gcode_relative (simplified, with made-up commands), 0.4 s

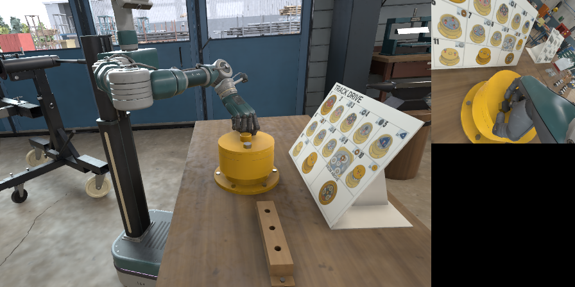R 543 -171 127, -1 -1 -100, 82 -57 0, 17, tips 17 24 106, 17 70 108, 6 43 75, -10 40 64, -22 39 57. Base. Camera 687 -964 453, -27 87 -40, 96 27 -6

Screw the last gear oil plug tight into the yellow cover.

G91 G1 X0.1 Y-0.8 Z0.1 A0.6 B0.0 C44.2 S17.1
M100 (middle) 0.0 0.5 -0.2
M100 (ring) -0.1 -0.3 1.0
M100 (little) 0.9 0.0 2.1
